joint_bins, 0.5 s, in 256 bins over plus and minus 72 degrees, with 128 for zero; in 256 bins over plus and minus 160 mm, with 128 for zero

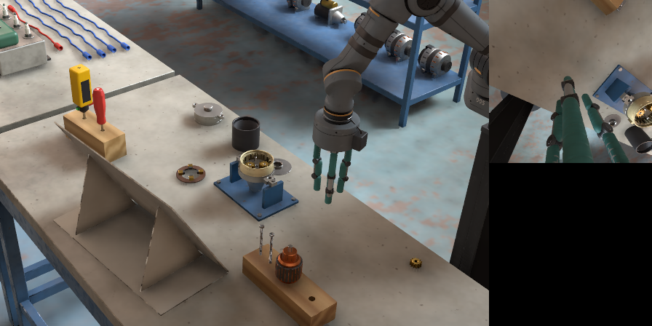R joints -13 38 43 107 -9 34 -109, 549 -121 915, 1 -1 -100, 97 -24 1, 46. Torso joints 835. Base. Camera 1571 839 1953, -51 -64 -57, -79 61 2

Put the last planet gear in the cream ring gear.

104 132 127 151 136 103 156 92 128 128 128 128
